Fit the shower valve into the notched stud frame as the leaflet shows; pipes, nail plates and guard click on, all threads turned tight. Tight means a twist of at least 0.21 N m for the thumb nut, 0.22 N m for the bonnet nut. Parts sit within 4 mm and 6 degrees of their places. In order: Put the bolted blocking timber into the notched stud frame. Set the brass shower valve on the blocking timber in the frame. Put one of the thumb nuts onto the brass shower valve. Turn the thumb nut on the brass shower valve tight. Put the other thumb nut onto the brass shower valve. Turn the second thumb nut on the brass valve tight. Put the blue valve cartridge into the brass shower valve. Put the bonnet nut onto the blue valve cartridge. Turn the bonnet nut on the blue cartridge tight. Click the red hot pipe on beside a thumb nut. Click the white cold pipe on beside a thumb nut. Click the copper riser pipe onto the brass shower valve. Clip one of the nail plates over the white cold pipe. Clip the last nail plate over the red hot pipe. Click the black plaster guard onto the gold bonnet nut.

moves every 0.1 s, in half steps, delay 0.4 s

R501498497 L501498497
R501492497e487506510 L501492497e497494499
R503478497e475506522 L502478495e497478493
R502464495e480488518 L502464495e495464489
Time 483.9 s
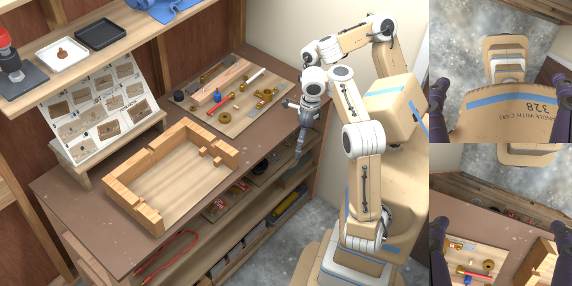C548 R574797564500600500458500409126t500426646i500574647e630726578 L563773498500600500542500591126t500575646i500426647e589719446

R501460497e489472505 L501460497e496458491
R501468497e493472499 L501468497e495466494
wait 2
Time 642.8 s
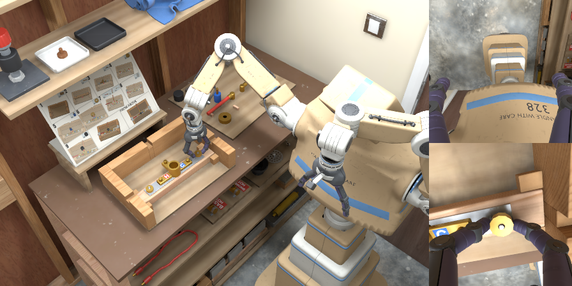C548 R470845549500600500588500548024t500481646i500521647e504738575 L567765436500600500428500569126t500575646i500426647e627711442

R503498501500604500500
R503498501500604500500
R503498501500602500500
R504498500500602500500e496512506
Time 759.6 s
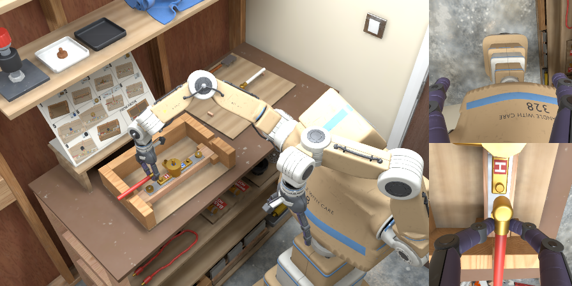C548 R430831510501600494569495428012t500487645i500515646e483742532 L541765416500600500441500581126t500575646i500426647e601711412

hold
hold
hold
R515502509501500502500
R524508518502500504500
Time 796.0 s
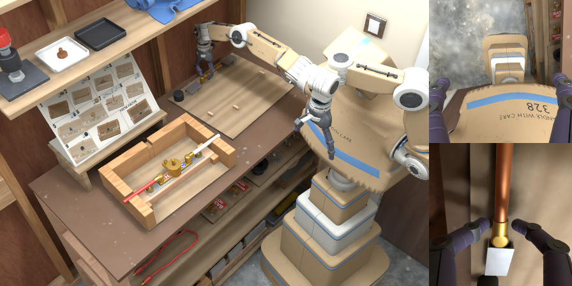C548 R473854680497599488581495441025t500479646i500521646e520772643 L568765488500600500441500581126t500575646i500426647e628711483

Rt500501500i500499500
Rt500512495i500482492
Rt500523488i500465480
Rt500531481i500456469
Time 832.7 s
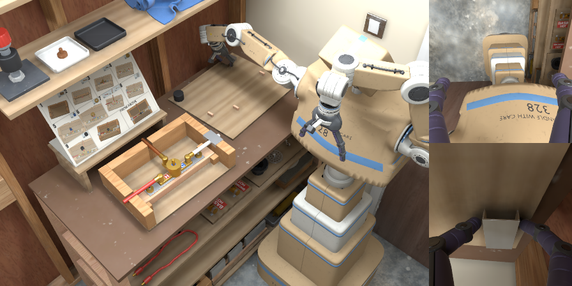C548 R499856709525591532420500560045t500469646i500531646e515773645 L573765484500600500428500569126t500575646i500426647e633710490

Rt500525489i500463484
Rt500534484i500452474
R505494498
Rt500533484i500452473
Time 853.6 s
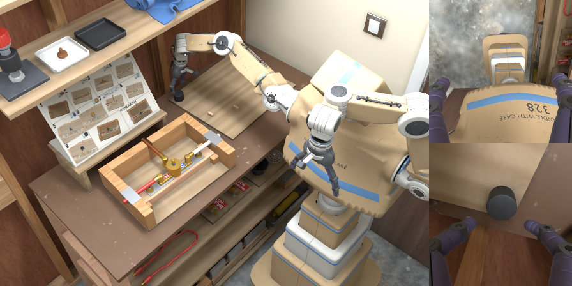C548 R444842648481598509455500410061t500461646i500539647e504759609 L563765452500600500428500569126t500575646i500426647e623710458

R504544494
R503538497500502500500
R504526498
R504512500500500500500
R504502500
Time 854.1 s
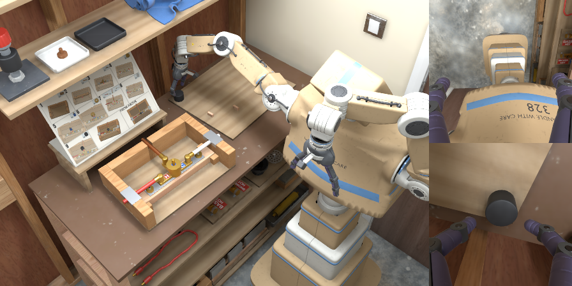C548 R444848648481598509455500410061t500461646i500539647e504762610 L563765452500600500428500569126t500575646i500426647e623710458

hold
hold
Rt500505500i500495500
hold
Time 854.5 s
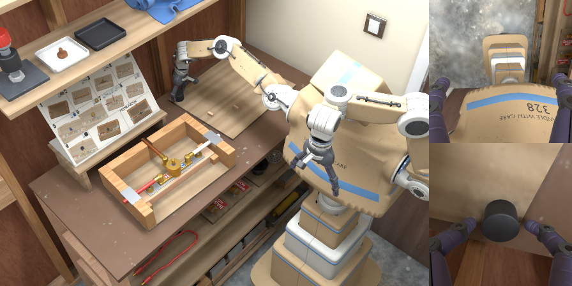C548 R444853648482598509455500411061t500461646i500539647e503765610 L563765452500600500428500569126t500575646i500426647e623710458

Rt500505500i500495500
Rt500505500i500495500
Rt500505500i500495500
Rt500505500i500495500
Rt500505500i500495500
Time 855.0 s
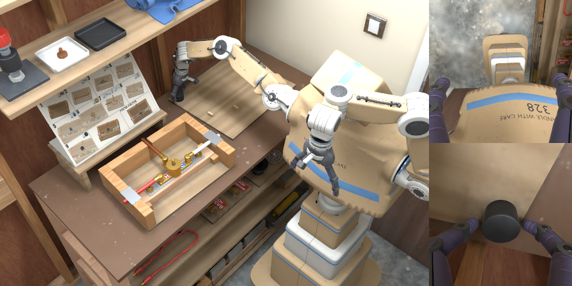C548 R444853648481598509455500411053t500465646i500534647e503765610 L563765452500600500428500569126t500575646i500426647e623710458

Rt500506499i500490498
Rt500519494i500471490
Rt500531487i500455478
Rt500534485i500453475
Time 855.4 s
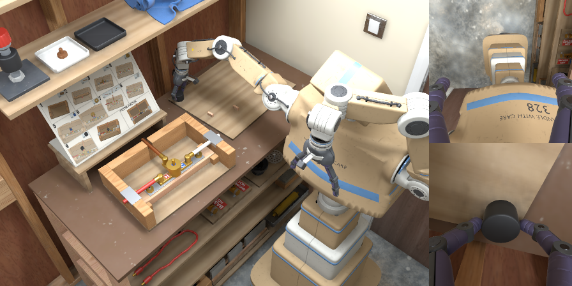C548 R444853648481598509455500411045t500470646i500531647e503765610 L563765452500600500428500569126t500575646i500426647e623710458

Rt500535484i500452474
Rt500534485
Ri500452475
hold
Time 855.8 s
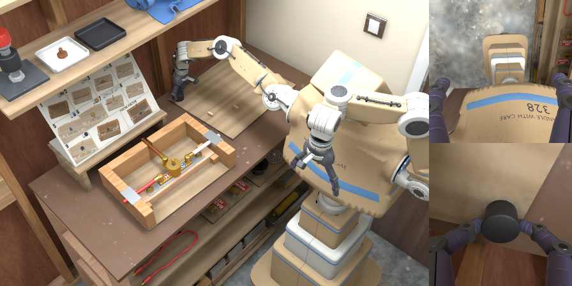C548 R444853648481598509455500411040t500472645i500528646e503765610 L563765452500600500428500569126t500575646i500426647e623710458

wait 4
R507468490
R508442479500498500500
R513428457502496499500
R516432433503496501500
R518438419503494501500
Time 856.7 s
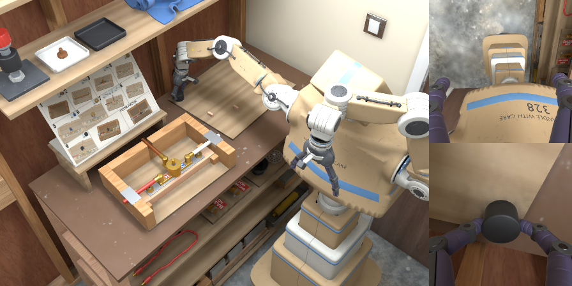C548 R444851647481598509455500411039t500472645i500528646e504763610 L563765453500600500428500569126t500575646i500426647e623710458

R518444410503492501500e532444492
R518452406503492501500
R519458403502492499500
R516464400500490500500
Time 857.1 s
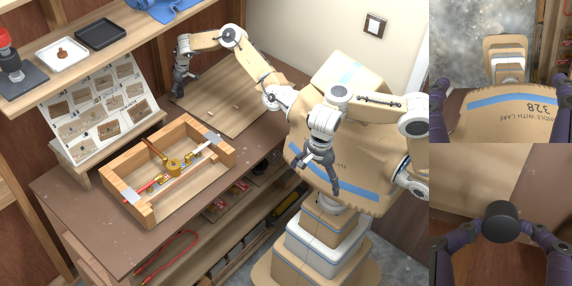C548 R447837635480597511458502409039t500472645i500528646e512750611 L563765452500600500428500569126t500575646i500426647e623710458

R513470399498490501500
R511478398496490502500
R506484398496490502500
R505490395496490500500
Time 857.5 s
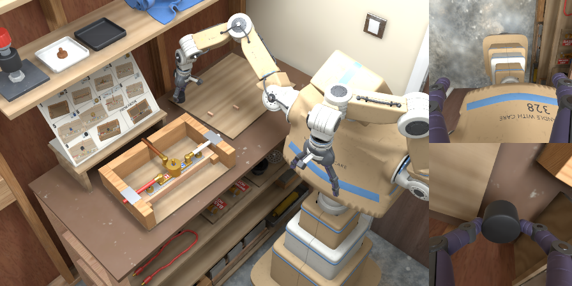C548 R450829615479597512464504407039t500472645i500528646e517741609 L563765452500600500428500569126t500575646i500426647e623710458

R503494395494488501500
R502498394494488501500
R501498396494488501500
R500496399494488501500e459502468
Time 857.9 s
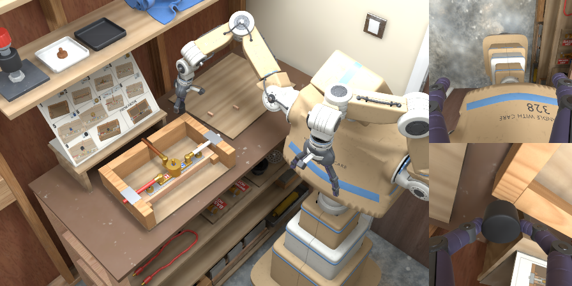C548 R451825593477597510471503404039t500472645i500528646e515738606 L563765452500600500428500569126t500575646i500426647e623710459

R500494399494488501500e458498462
R499492397494488501500e457496454
R494488400496488500500e459490444
R486480401497488497500
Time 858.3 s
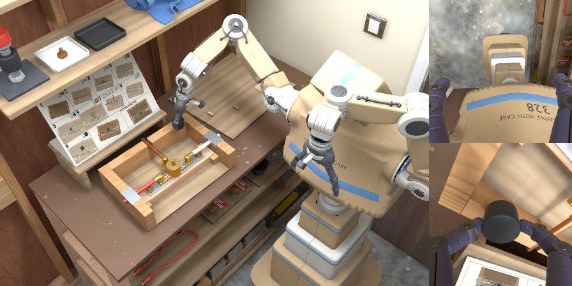C548 R451825571475597504479499402039t500472645i500528646e508739601 L563765452500600500428500569126t500575646i500426647e623710459

R481472401498488496500
R479470411501488497500
R479472420502488499500
R481482434502490499500
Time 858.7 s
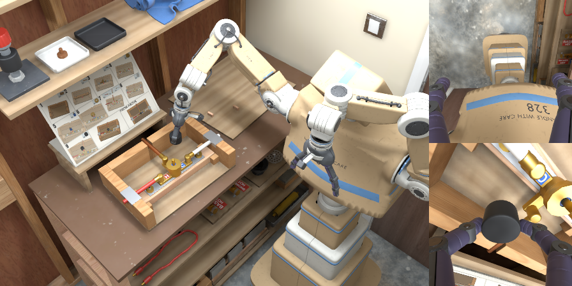C548 R449824549476597500488497401039t500472645i500528646e499736588 L563765452500600500428500569126t500575646i500426647e623710459

R487496453502494499500e478508453
R495500476e483514477
hold
hold
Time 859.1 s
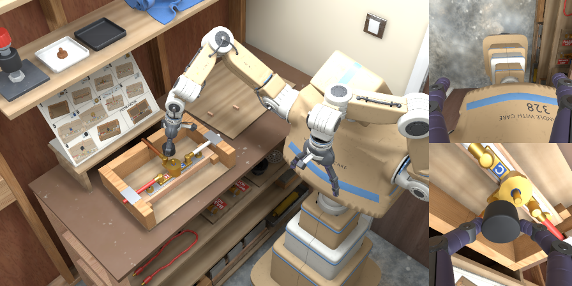C548 R445819531478598501495500400039t500472645i500528646e495731571 L563765452500600500428500569126t500575646i500426647e623710459

hold
R513498500
R524502500
R529502500
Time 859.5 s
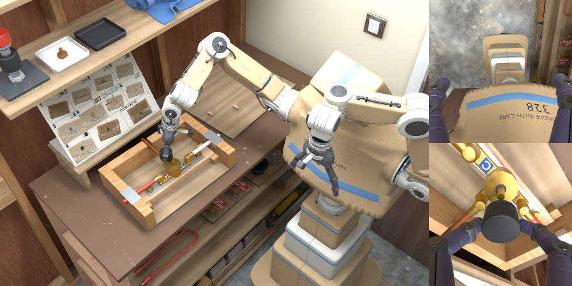C548 R444820528478598501496500400039t500472645i500528646e493733568 L563765453500600500428500569126t500575646i500426647e623710459

R527502501499498503500
R518504501
R509506500500500500500
R504504500
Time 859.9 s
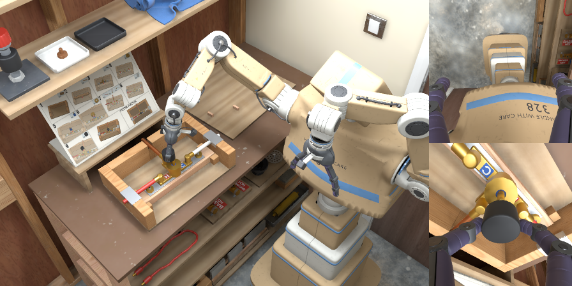C548 R447820528478598501497500400039t500472645i500528646e493733570 L563765452500600500428500569126t500575646i500426647e623710459

R504502500
R504502500
R503502501
R503504501
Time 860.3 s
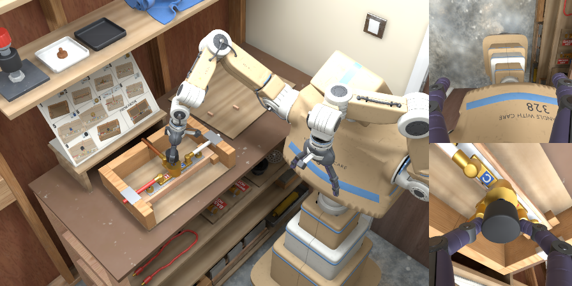C548 R449822528477597500497500400039t500472645i500528646e493733571 L563765452500600500428500569126t500575646i500426647e623711459

R503504501
hold
hold
hold
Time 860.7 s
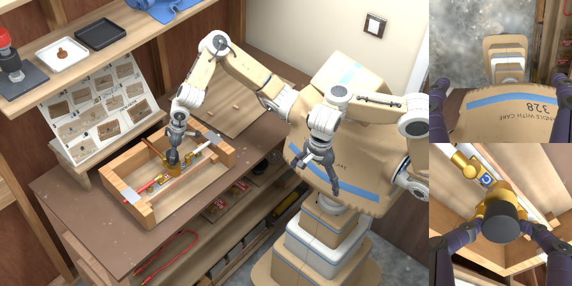C548 R449823529478597500497500400039t500472645i500528646e493734571 L563765452500600500428500569126t500575646i500426647e623710459

R504506500
R504516500
R504522500
R502522499
R502520499
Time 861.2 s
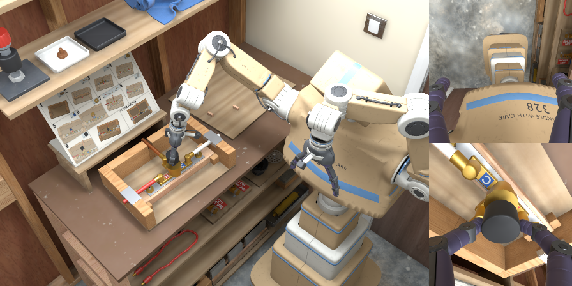C548 R449824529477597500497500400039t500472645i500528646e492734571 L563765452500600500428500569126t500575646i500426647e623710459

R504514500
R504514500
R503518501
R503518501
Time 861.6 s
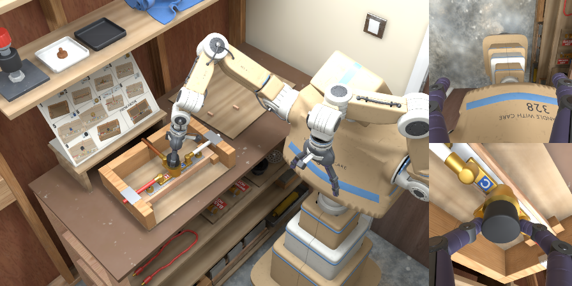C548 R449829528478597500497500400039t500472645i500528646e491737570 L563765452500600500428500569126t500575646i500426647e623710459

R503514501
R503506501
R503498501
R503492501
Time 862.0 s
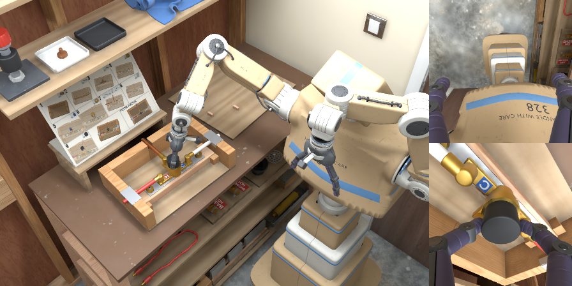C548 R449830528477597500497500400039t500473645i500528646e490737570 L564765453500600500428500569126t500575646i500426647e623711459

R504488500
R504488500
hold
hold
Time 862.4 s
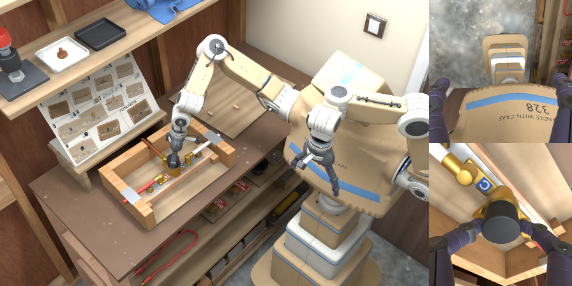C548 R449830529478597500497500400039t500473645i500528646e490737570 L563765452500600500428500569126t500575646i500426647e622711459

Rt500526490i500462483
Rt500509498i500486497
Rt500499500i500501500
Rt500497500i500503500
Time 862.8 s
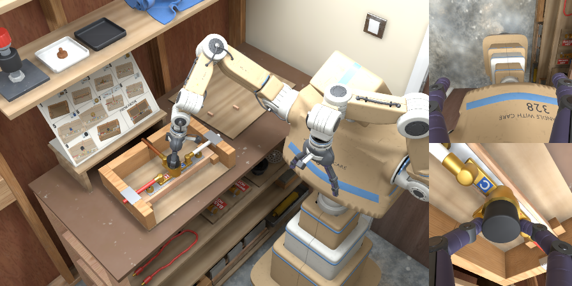C548 R449830529478598500497500400039t500473645i500529646e491737571 L563765452500600500428500569126t500575646i500426647e623710459

Rt500496500i500504500
Rt500492500i500507500
hold
Ri500504500
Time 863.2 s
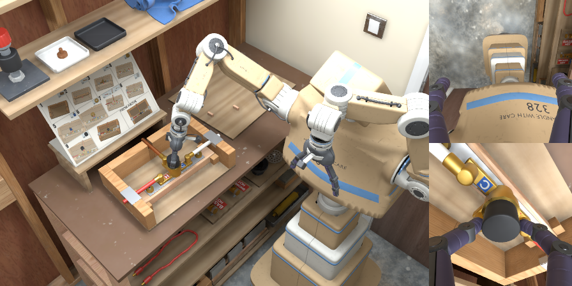C548 R449829528477597500497499400044t500470646i500531647e491736571 L563765452500600500428500569126t500575646i500426647e623710459

Rt500499500i500501500
hold
hold
R503472501t500489501i500511500
